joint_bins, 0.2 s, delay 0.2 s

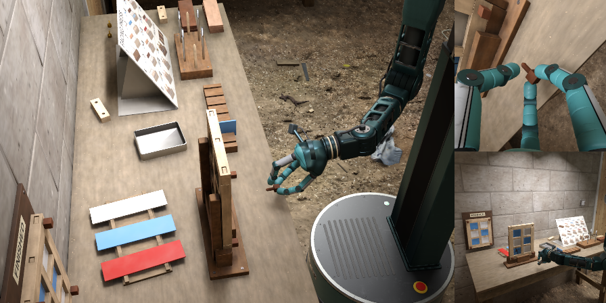R joints -50 -7 101 -78 -47 -101, 453 212 868, 69 6 -72, -72 -5 -69, 21, tips 0 -24 152, 14 8 155, -14 8 155. Torso joints 713. Base. Camera 662 1165 1926, -6 -72 -70, -100 9 -2

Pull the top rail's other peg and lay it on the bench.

128 129 117 118 129 142 10 128 128 128 128 128 128 128 128 128 128 128 128 128
